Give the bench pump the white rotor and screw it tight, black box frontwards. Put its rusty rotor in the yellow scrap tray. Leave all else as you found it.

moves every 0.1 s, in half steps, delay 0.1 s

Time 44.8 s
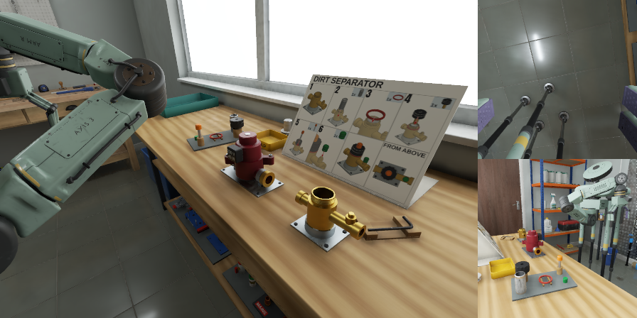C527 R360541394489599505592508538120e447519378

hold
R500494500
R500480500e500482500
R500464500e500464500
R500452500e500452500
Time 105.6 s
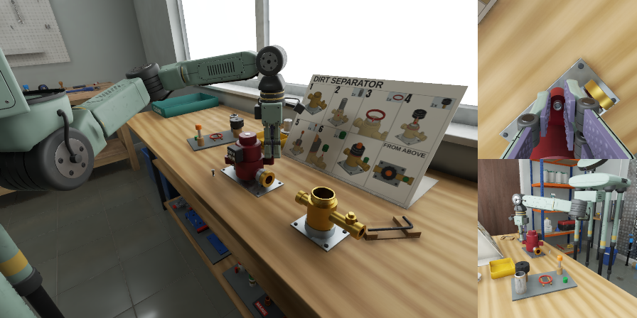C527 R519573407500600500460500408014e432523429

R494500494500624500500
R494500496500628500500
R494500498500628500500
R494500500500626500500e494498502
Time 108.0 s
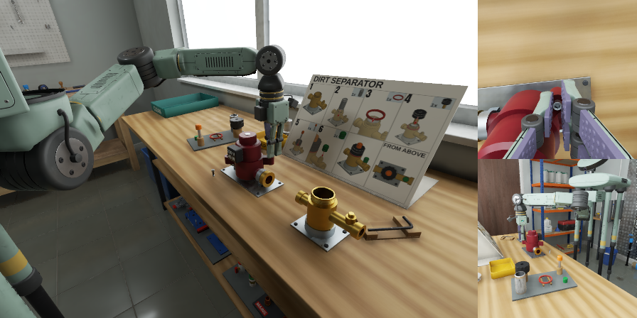C527 R519573409500600499565499424008e430511426

R494502504500376500500e494500502
R494502504500374502500
R494502502500374502500e496504502
R494502500502374500500e494502502
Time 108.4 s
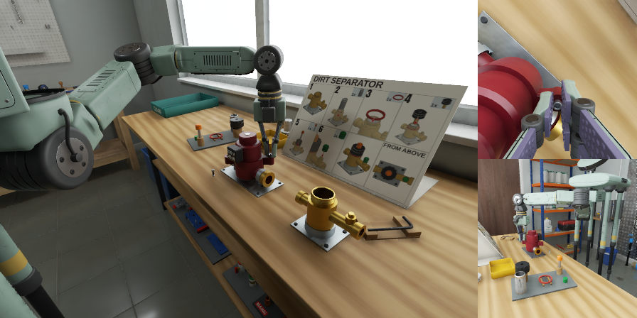C527 R517573409500600499600500502008e428509426

R494502500502374500500
R494502498500376500500
R494502498500382500500e497472490
R496502498500422500500
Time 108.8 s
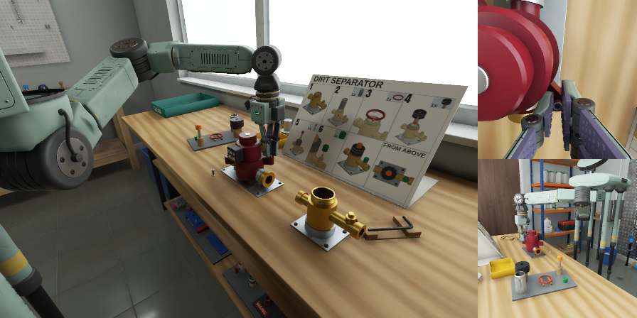C527 R516573409501600500562499578008e427506425

R498502500500470502506
hold
R500502500500500500500
hold
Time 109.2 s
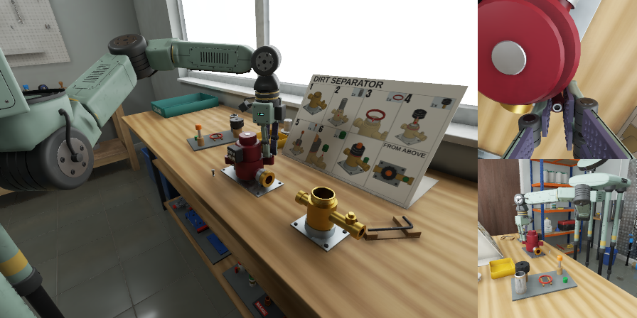C527 R516574409500600500551500586014e427505425

hold
hold
hold
R502500502500550500500
R504500504500600500500
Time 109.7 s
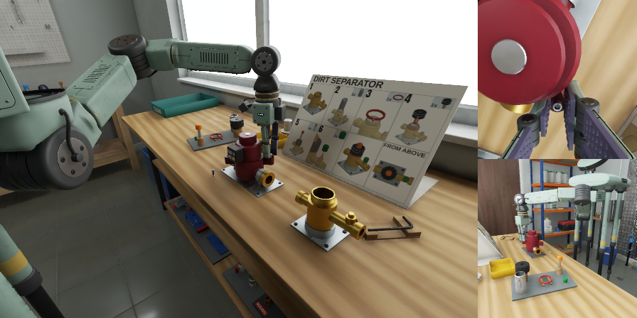C527 R516573408501600500553500585014e427506425

R506500504500626500500
R506502502500626500500
R508500500500624500500
R508500500502624500500
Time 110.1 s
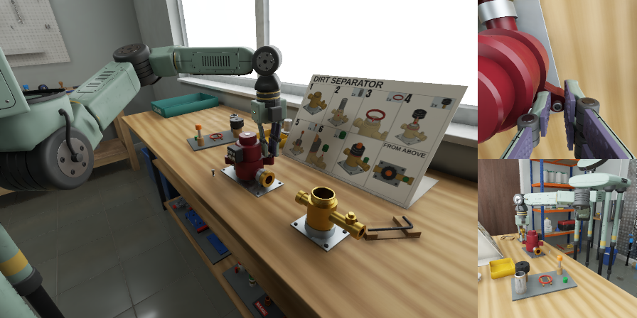C527 R517573409500600499599500514014e428513427

R506500498502626500500
R504502496500626500500
R504500496500624500500
R504500494500626500500
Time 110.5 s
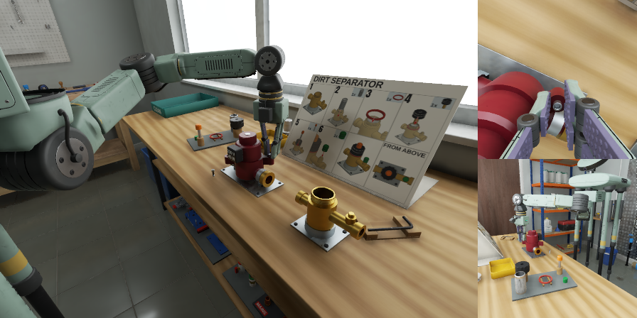C527 R518573409500600500573500432014e430518428

R502500494500626500500e510530505
R502500492500628500500
R500500494500624500500
R498500494500624500500
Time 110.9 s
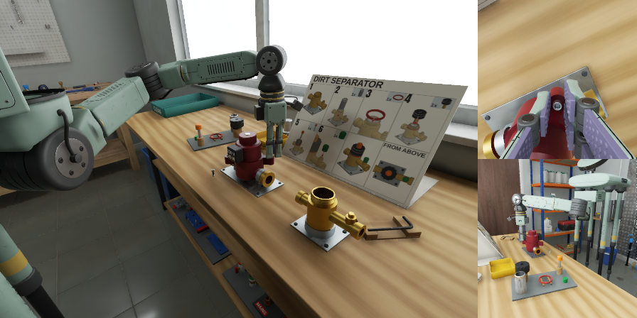C527 R519573407500600500493500400014e432523429

R496500494500626500500
R494502496500624500500
R494500496500626500500
R494500498500628500500
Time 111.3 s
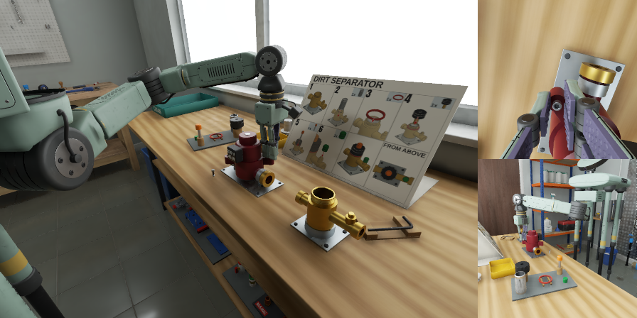C527 R518573406500600500418500442014e432526430

R494500500500626500500e496492500
R494502500500620500493
R496500500500578500500
hold
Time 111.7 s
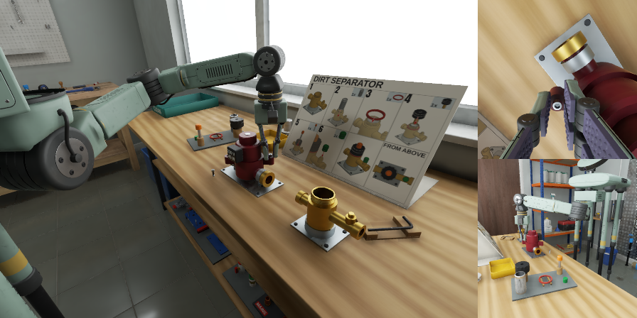C527 R517573406500600500403500523011e431526430

hold
R500500500500492500500
R502500500500450500500
R504500500500404500500
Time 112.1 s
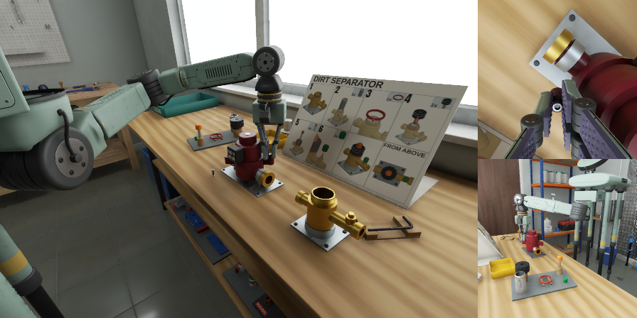C527 R517573406500600500403500523009e431526430

R506500500500382500500
R506500502500374500500
R506500504500374500500
R506500506500376500500
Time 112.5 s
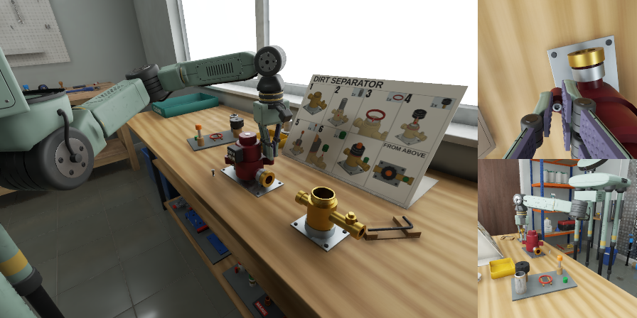C527 R518573406500600500418500443009e431521429

R504500506500374500500
R502500506500374500500
R500500508500374500500
R500500508500376500500
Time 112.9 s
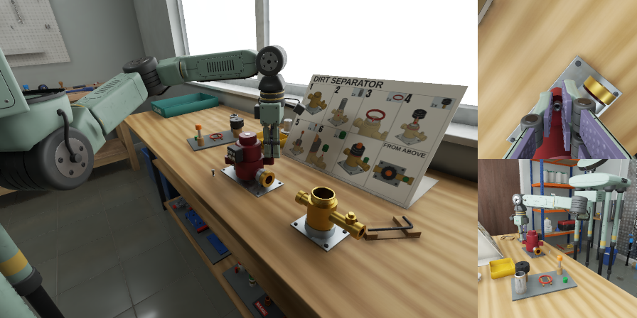C527 R519573407500600499493499400009e431516428

R498500506500376502500
R496500506502374502500
R496500506502376500500
R494500504502372500500e490492499
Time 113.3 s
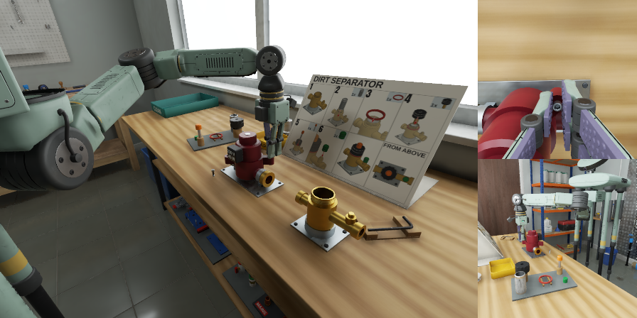C527 R519573409500600500572500431009e430510426

R494500504500374500500
R494500502500376500500e494496500
R492500500500374500500e494506504
R494500498500374500500e494500502
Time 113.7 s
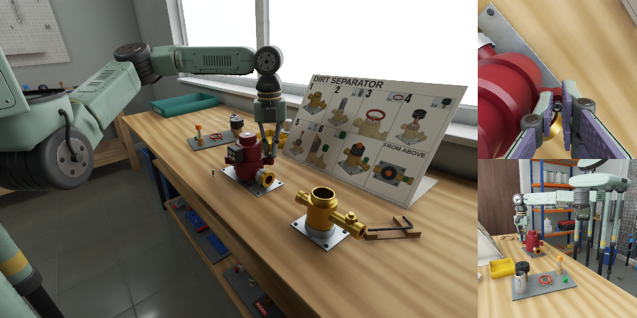C527 R517573409501600500599499513009e428510427

R494500498500374500500
R496500496500384502500
R498500498500424502500
R498500500500468500505
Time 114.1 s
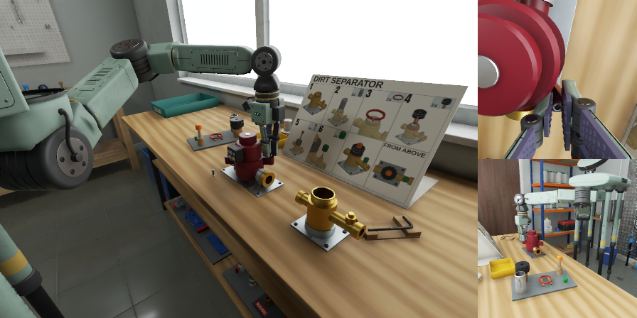C527 R516573408500600500556500583009e427506425

hold
R500500500
hold
R502500500500508500500
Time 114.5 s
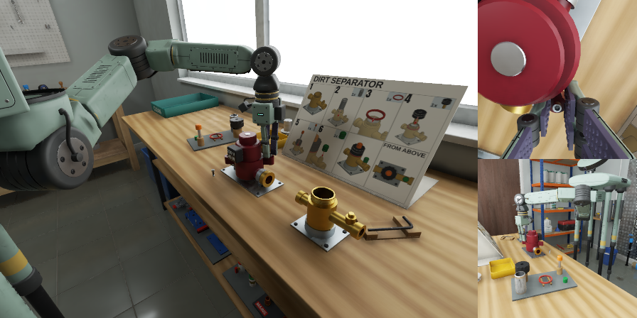C527 R516573408500600500551500586014e427505425

R502500502500550500500
R504500504500596500500
R506502502500622500500
R506502502500622500500
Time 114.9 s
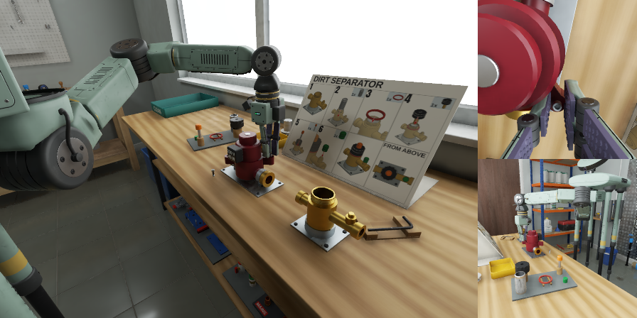C527 R517573409500600500583500556014e428510426

R506500500500628500500
R506500500500628500500
R506500498500626500500e512534507
R506500498502624500500
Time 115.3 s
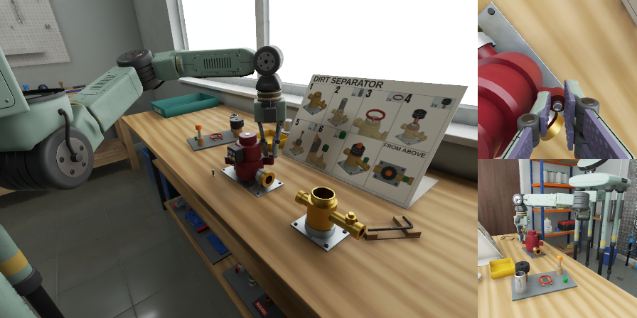C527 R518573409500600499596500470014e429516428

R506500496500626500500
R504500494500626500500
R502500492500626500500
R500500492500624500500
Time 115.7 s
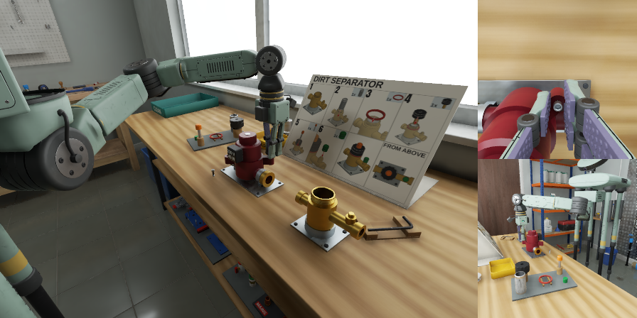C527 R519573408500600499537500407014e431521429

R500500494500626500500
R498500494500626500500
R496500494500626500500
R494502494500626500500
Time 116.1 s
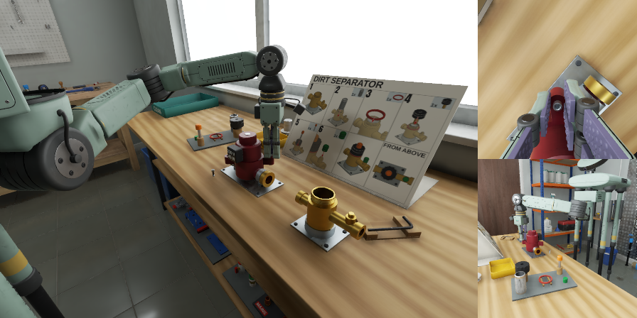C527 R519573407500600500451500413014e432525429

R494502496500626500500
R494500498500626500500e496504502
R494500500500626500500e490492501
R494500502500620500500
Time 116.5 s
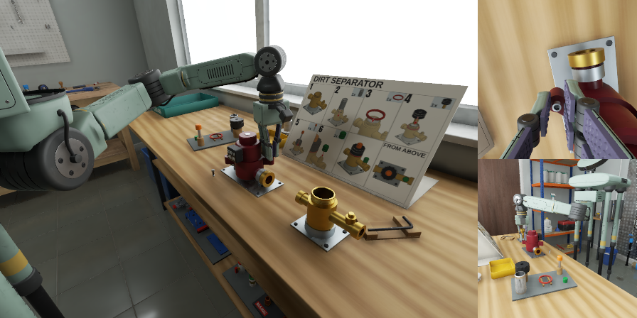C527 R518573406500600500401500484014e431526430

R496500500500576500500
hold
hold
hold
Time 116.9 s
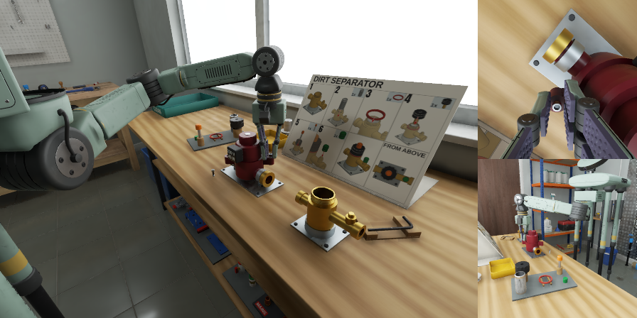C527 R517573406500600500404500529014e431526430

R500500500500500500493
hold
hold
hold
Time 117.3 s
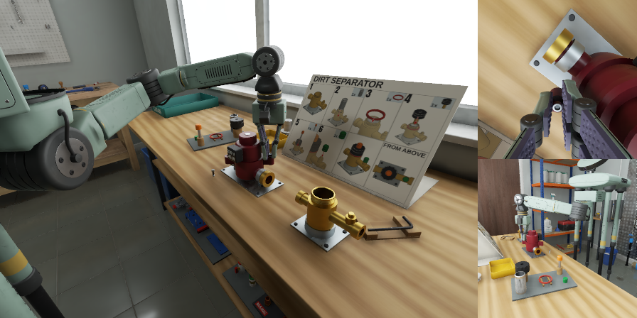C527 R517573406500600500404500529010e431526430

hold
hold
R502500500500474500500
R504500500500426500500
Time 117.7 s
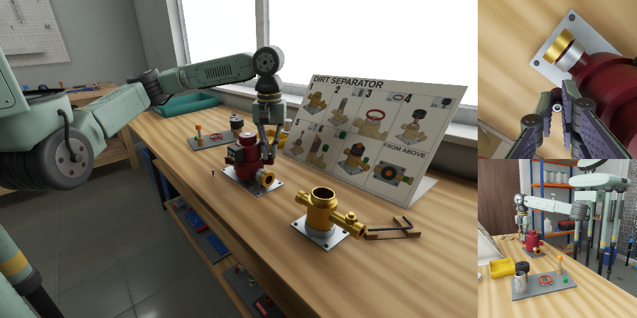C527 R517573406500600500403500523009e431526430

R506500500500388500500
R506500502500374500500
R506500504500376500500
R506500504500376500500
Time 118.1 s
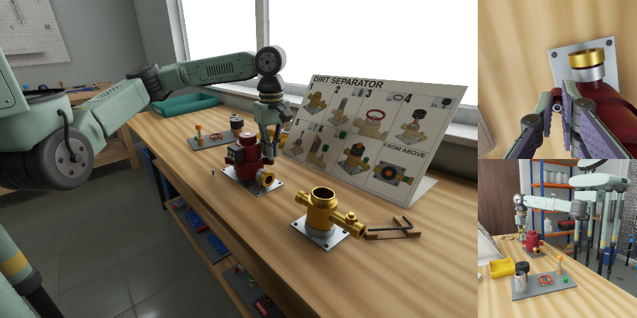C527 R518573406500600500417500444009e431522429

R504500506500374500500
R502500506500372500500
R502500508500376500500
R500500508500374500500
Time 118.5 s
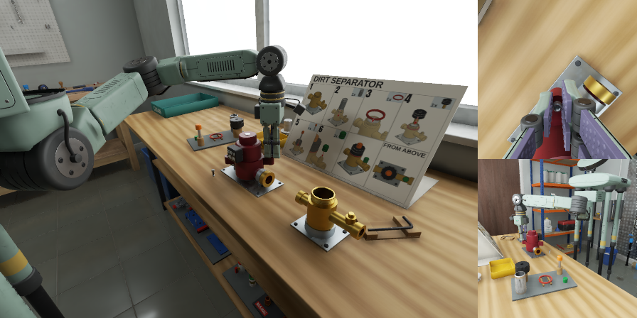C527 R519573407500600499491499400009e431517428

R498500508502372500500
R496500506502374500500
R496500506500376500500
R494500504500374500500
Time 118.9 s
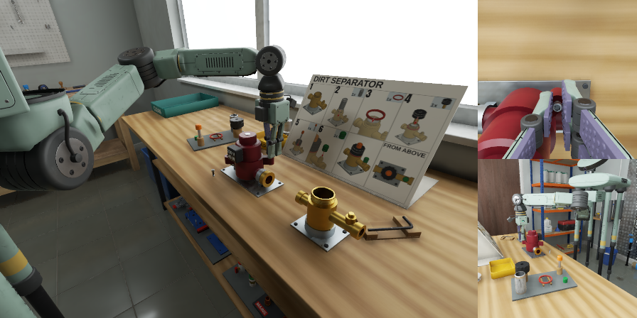C527 R519573409500600500573500431009e430511426

R494500504500374500500e494496500
R494500502500376502500e494506504
R494500500500376500500e494500502
R492500500500374500500e494502502
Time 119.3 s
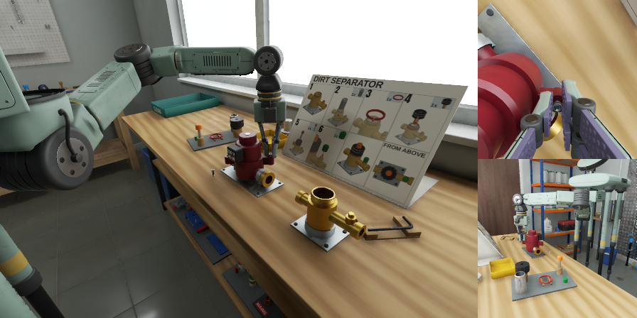C527 R517573409500600500599500513009e428510426

R494500498500374500500e496496500
R494500496500372502500
R496500496500402502500
R498500498500448500500
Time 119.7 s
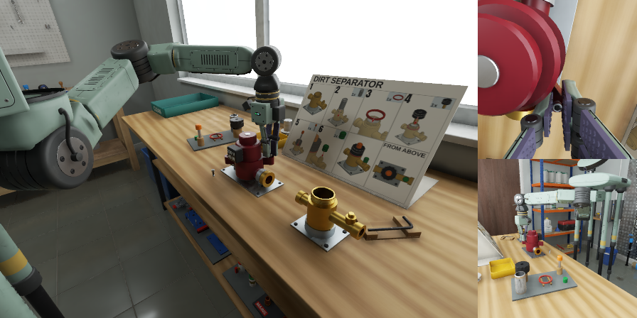C527 R516573408500600500557500582009e427506425

R500500500500484500505
hold
hold
hold
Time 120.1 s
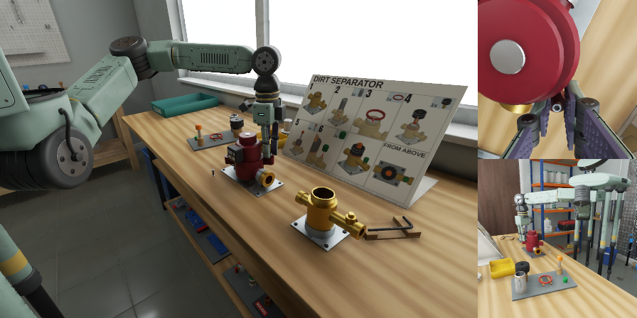C527 R516573409500600500551500586014e427506425

R500500500500526500500
R502500502500574500500
R504500504500610500500
R508502504500626500500
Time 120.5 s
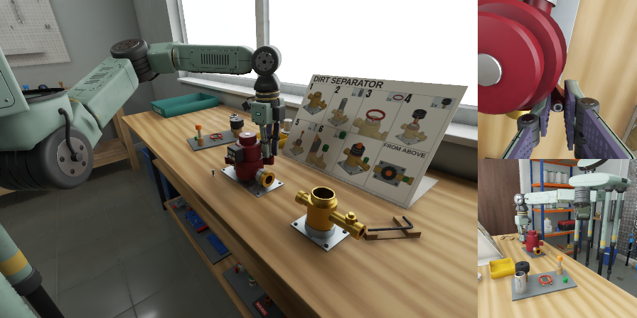C527 R516573409500600500583500556014e427509426

R508500502500626500500e509540511
R508500500500626500500
R506500498500626500500
R506500498500624500500
